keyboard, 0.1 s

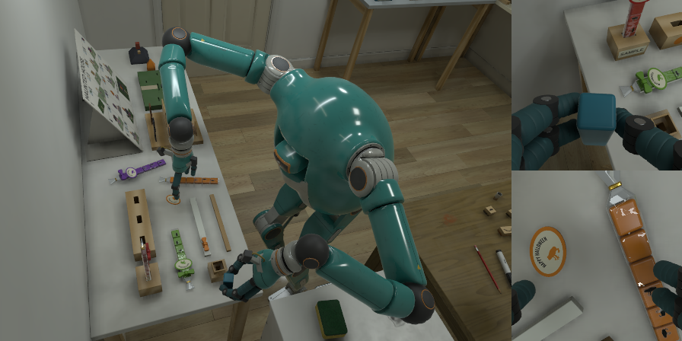R -123 993 829, 1 100 1, 27 -1 96, 91, tips 0 -57 146, 12 51 147, -12 51 147. L 36 868 427, -70 72 2, 3 0 100, 18, tips 0 17 145, 12 -17 146, -12 -17 146. Base. Camera 1040, 8 74 67, 99 -11 0

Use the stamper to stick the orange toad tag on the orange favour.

R> a8 s10 e3 x17 thumb 0 3 0 index 0 -4 -4 middle 0 -3 -4 L> x15
